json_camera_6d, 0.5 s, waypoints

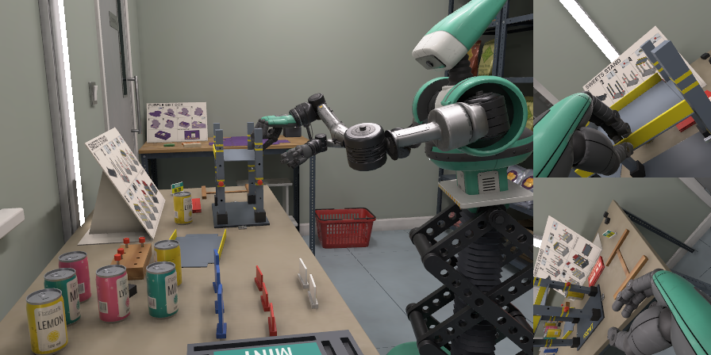R 93 -82 1831, -20 20 -96, -88 39 27, 20, tips 15 30 124, 24 65 125, 6 64 125, -10 40 66, -21 39 60. L -24 -89 1434, -45 88 11, 88 42 21, 0, tips 15 -39 123, 23 -51 125, 6 -51 125, -10 -43 56, -22 -42 51. Base. Camera 1229, -2 -98 -20
{"right": {"position": [0.093, -0.082, 1.831], "rotation": [-0.426, -0.900, -0.093, -0.881, 0.390, 0.267], "gripper": 0.020, "thumb": [0.015, 0.030, 0.124], "index": [0.024, 0.065, 0.125], "middle": [0.006, 0.064, 0.125], "ring": [-0.010, 0.040, 0.066], "little": [-0.021, 0.039, 0.060]}, "left": {"position": [-0.024, -0.089, 1.434], "rotation": [-0.143, -0.193, 0.971, 0.880, 0.424, 0.214], "gripper": 0.000, "thumb": [0.015, -0.039, 0.123], "index": [0.023, -0.051, 0.125], "middle": [0.006, -0.051, 0.125], "ring": [-0.010, -0.043, 0.056], "little": [-0.022, -0.042, 0.051]}, "base": [0.000, 0.000, 0.000]}

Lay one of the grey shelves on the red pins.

{"right": {"position": [0.093, -0.082, 1.831], "rotation": [-0.426, -0.900, -0.092, -0.881, 0.390, 0.267], "gripper": 0.020, "thumb": [0.015, 0.030, 0.124], "index": [0.024, 0.065, 0.125], "middle": [0.006, 0.064, 0.125], "ring": [-0.010, 0.041, 0.066], "little": [-0.021, 0.038, 0.059]}, "left": {"position": [-0.024, -0.041, 1.444], "rotation": [-0.143, -0.193, 0.971, 0.878, 0.428, 0.215], "gripper": 0.000, "thumb": [0.022, -0.079, 0.100], "index": [0.017, -0.026, 0.111], "middle": [0.004, -0.027, 0.107], "ring": [-0.010, -0.043, 0.056], "little": [-0.022, -0.042, 0.051]}, "base": [0.000, 0.000, 0.000]}
